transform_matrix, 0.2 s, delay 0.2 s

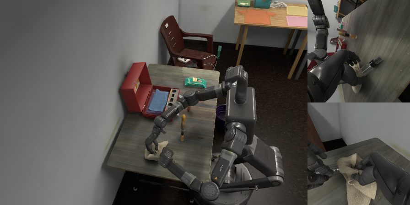R 547 196 749, -27 35 -90, 79 61 0, 6, tips 21 27 125, 21 51 126, 5 45 125, -12 45 120, -28 49 110. L 453 254 784, 42 -16 -89, 35 94 0, 53, tips 15 -13 124, 21 -81 125, 4 -81 125, -12 -81 122, -28 -84 109. Base. Camera 248 1167 2257, 19 -68 -71, -97 -23 -4
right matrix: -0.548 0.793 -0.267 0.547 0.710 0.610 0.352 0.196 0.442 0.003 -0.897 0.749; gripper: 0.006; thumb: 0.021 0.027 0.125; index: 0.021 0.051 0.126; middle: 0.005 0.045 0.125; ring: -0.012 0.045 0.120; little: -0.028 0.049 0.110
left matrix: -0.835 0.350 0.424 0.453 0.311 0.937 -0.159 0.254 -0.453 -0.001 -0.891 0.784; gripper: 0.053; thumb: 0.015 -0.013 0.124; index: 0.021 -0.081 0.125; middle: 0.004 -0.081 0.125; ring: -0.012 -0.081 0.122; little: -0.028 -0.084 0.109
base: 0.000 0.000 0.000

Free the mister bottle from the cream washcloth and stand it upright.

right matrix: -0.546 0.794 -0.267 0.548 0.716 0.608 0.344 0.192 0.436 -0.003 -0.900 0.741; gripper: 0.000; thumb: 0.021 0.074 0.101; index: 0.018 0.023 0.111; middle: 0.005 0.034 0.118; ring: -0.012 0.048 0.122; little: -0.028 0.050 0.110
left matrix: -0.834 0.350 0.426 0.460 0.311 0.937 -0.160 0.251 -0.455 -0.001 -0.890 0.761; little: -0.028 -0.083 0.109
